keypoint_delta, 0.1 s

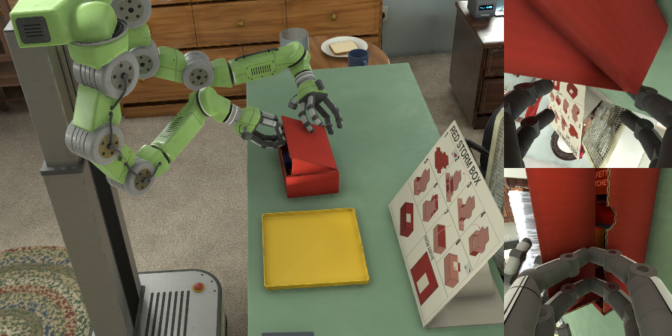R 3 1079 1615, 83 56 6, -56 83 -5, 0, tips 18 -3 145, 18 6 147, -18 7 147, -18 -2 145. L 134 1073 1647, 29 52 -80, 67 48 56, 72, tips 19 45 147, 18 -43 146, -18 -45 146, -18 45 147. Base. Camera 1172, -4 59 81, 100 8 0

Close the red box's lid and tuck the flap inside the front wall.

R503498501499499499499499499t500504496i500488493m500488493r500507495 L499512503492508499494492495t500500500i500497501m500500500r500500500 B500500500
